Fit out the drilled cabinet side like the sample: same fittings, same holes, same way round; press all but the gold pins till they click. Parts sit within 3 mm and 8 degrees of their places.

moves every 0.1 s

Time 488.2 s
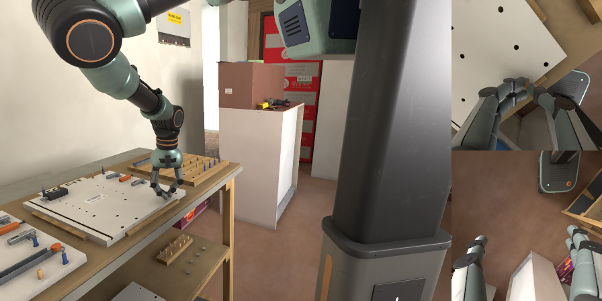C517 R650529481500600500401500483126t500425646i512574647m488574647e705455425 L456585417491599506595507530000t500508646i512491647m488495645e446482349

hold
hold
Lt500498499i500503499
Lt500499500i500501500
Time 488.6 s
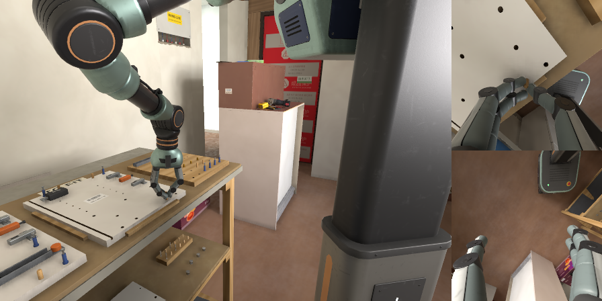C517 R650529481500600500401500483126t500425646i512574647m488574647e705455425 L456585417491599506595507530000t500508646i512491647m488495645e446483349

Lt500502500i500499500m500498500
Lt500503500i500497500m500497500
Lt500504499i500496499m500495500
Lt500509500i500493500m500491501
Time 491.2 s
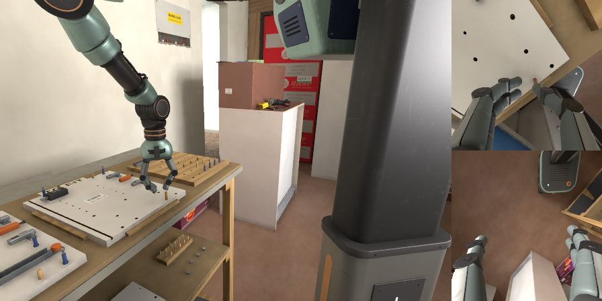C517 R650529481500600500401500483126t500425646i512574647m488574647e705455425 L450580418500600500595500530016t500518646i512484646m488484647e432462368

L500503498
L501504499
L500506499
L500509499
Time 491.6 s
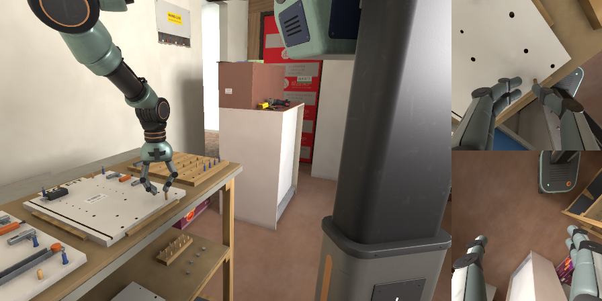C517 R650529480500600500401500483126t500425646i512574647m488574647e705455425 L451581417500600500595500530015t500517645i512484646m488484647e436469360

L500510499
L499511498t500502501
L500509497
L500507498t500504502
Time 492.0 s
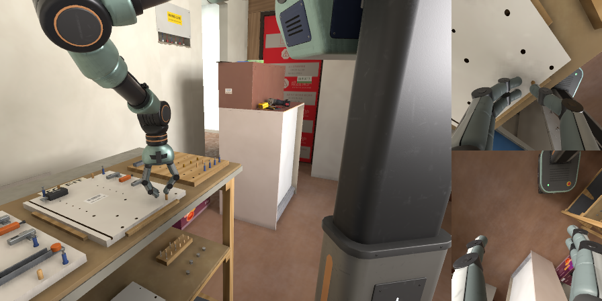C517 R651529480500600500401500483126t500425646i512574647m488574647e705455425 L452583418501600501595499530012t500514643i512484646m488484647e440476356

Lt500506503
Lt500508504
Lt500509505
Lt500510505
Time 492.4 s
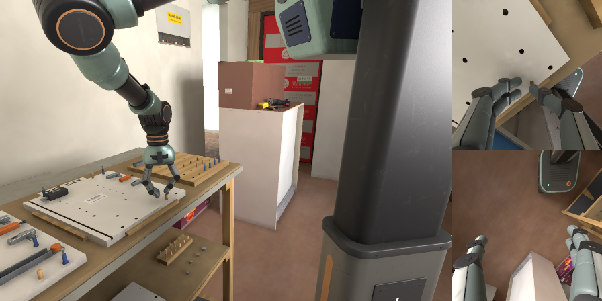C517 R651529480500600500401500483126t500425646i512574647m488574647e705455425 L452584418501600501595499530011t500512643i512484646m488484647e441477355

Lt500511505
Lt500512505
L497503497t500518505i500495500m500495500
L498495499t500519505
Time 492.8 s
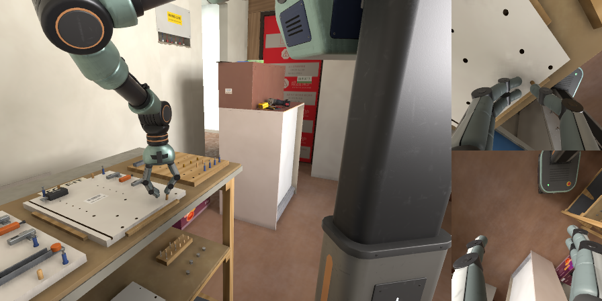C517 R651529480500600500401500483126t500425646i512574647m488574647e705455425 L452583418500600501595500530015t500516644i512483646m488484647e440477356

L501488505500501500500t500519504
L508486517500504501500t500502500
L514489528500507501500t500493498m500499500
L518494536501510502500t500491497
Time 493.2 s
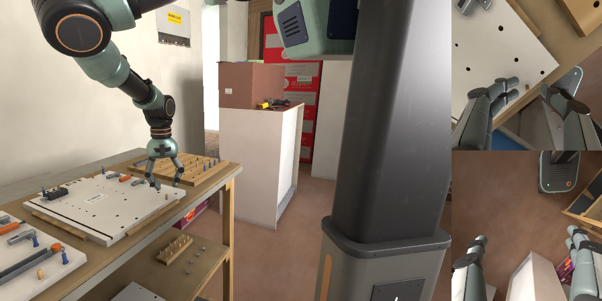C517 R650529481500600500401500483126t500425646i512574647m488574647e705455425 L454579425500600500597500525032t500528647i512479646m488479647e441481357

L520496541502513502500t500494498
L522498545502515502500
L522498547501516502500
L523498549501516502500
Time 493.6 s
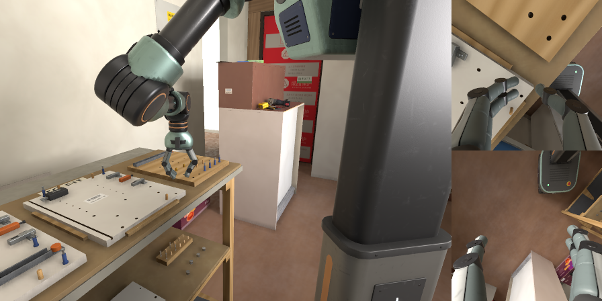C517 R650529480500600500401500483126t500425646i512574647m488574647e705455425 L463578443498600503600502505026t500523646i512479646m488479647e463510362

L523498550502516502500
L524498550502517502500
L523498548502516502500
L523498549502516502500
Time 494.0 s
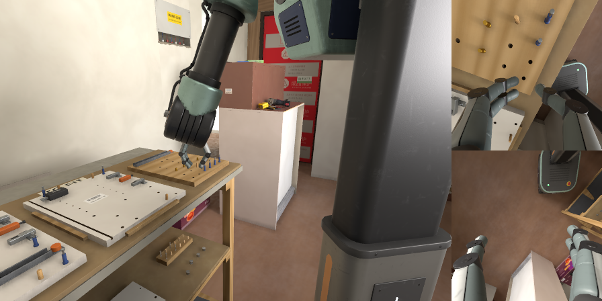C517 R650529481500600500401500483126t500425646i512574647m488574647e705455425 L473578464496600506598505481026t500522646i512479646m488479647e484525382

L522498549502516502500
L522498549502516502500
L521498546502515502500
L518498540502512501500
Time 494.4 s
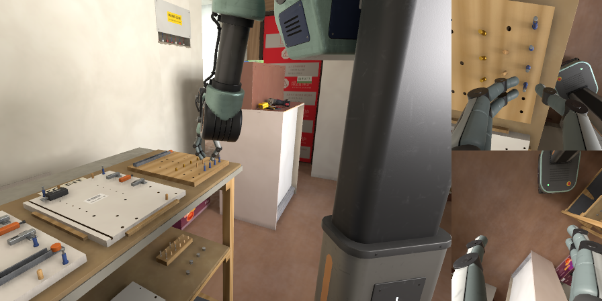C517 R650529481500600500401500483126t500425646i512574647m488574647e705455425 L482577485495599509591508460026t500522646i512479646m488479647e498527401

L515499533501508500500
L509501521501503500500
L505502512
L502501505
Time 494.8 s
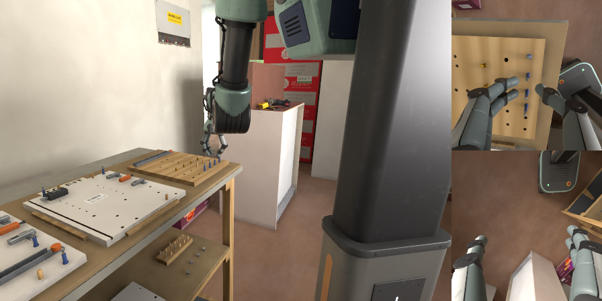C517 R651529481500600500401500483126t500425646i512574647m488574647e705455425 L487577495496599510588509454026t500522646i512479646m488479647e503525411

hold
hold
L499500498
hold
hold
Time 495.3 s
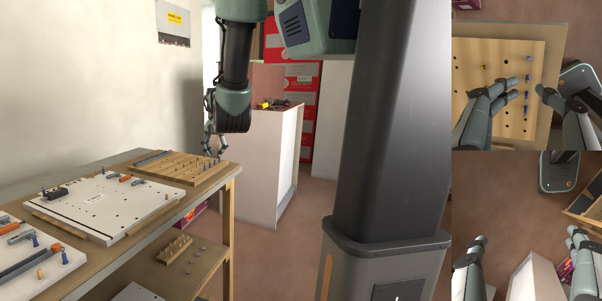C517 R650529481500600500401500483126t500425646i512574647m488574647e705455425 L488578496496599510588509454026t500522646i512479646m488479647e504525411

hold
L498500499
hold
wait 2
L500509498t500495500i500505500m500505500
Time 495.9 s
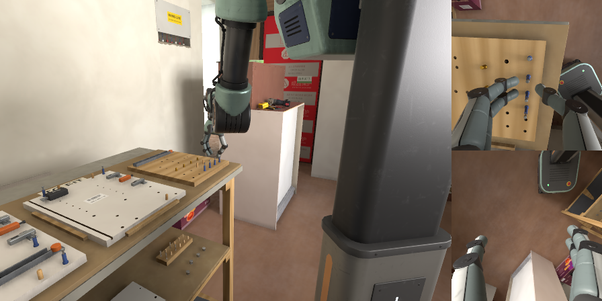C517 R650529481500600500401500483126t500425646i512574647m488574647e705455425 L487578496496599510588509454026t500522646i512479646m488479647e503525411

L500518498
L500520498t500495500i500505500m500505500
L499517499t500495500i500505500m500505500
L499510499t500495500i500505500m500505500
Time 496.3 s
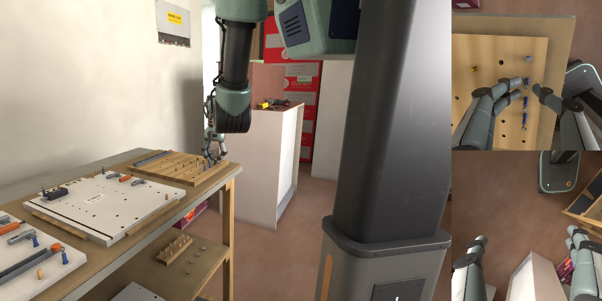C517 R650529481500600500401500483126t500425646i512574647m488574647e705455425 L488584496496599510588509454016t500517646i512484647m488484647e504525411

L499504499t500495500i500505500m500505500
L500501499t500495500i500505500m500505500
Lt500495500i500505500m500505500
Lt500495500i500505500m500505500
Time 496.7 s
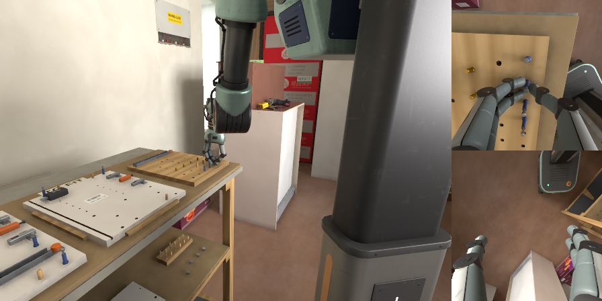C517 R650529481500600500401500483126t500425646i512574647m488574647e705455425 L488587496496599510588509454005t500511646i512490647m488490647e504525411

L499499499t500495500i500505500m500505500
Lt500498499i500502499m500501499
Lt500495497i500505497m500502498
L499499499t500492495i500508496m500504497
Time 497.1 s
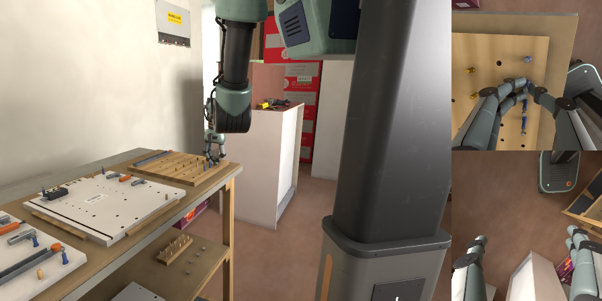C517 R650529481500600500401500483126t500425646i512574647m488574647e705455425 L488587496496599510588509454000t500509646i512491647m488494646e504525411

L499496499t500493496
L499492499t500493497m500504499
L499487499t500494498i500509497
L499484497
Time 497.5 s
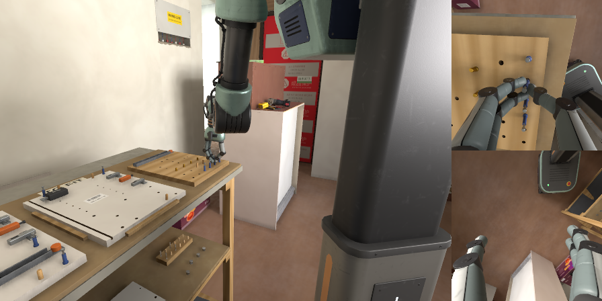C517 R650529481500600500401500483126t500425646i512574647m488574647e705455425 L488584496496599510588509454000t500507645i512491647m488497645e504525411

L493480492
L486479484
L479481476
L473487471500500501500
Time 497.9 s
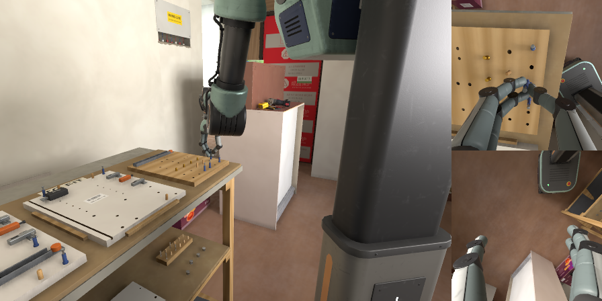C517 R651529481500600500401500483126t500425646i512574647m488574647e705455425 L483576490495599511588509454000t500507645i512491647m488497645e499526406

L468495465
L465500461
L464503460
L463504460501500500500
